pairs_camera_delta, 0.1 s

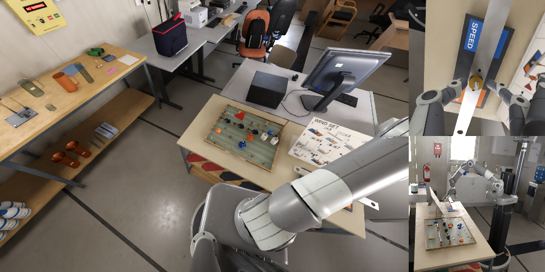R 764 281 796, 0 53 85, 29 -81 51, 41, tips 0 -33 176, 30 125 157, 0 31 179, -30 125 157. Base. Camera 924, 0 -53 -85

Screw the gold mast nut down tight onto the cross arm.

position x=+0 y=+0 z=+0 rotation rx=+0.0 ry=+0.3 rz=+0.4 grip=-1 thumb thumb_x=+0 thumb_y=+0 thumb_z=+0 index index_x=+0 index_y=+0 index_z=+0 middle middle_x=+0 middle_y=+0 middle_z=+0 ring ring_x=+0 ring_y=-1 ring_z=+1 | base forward=+0 left=+0 turn_left=+0.0
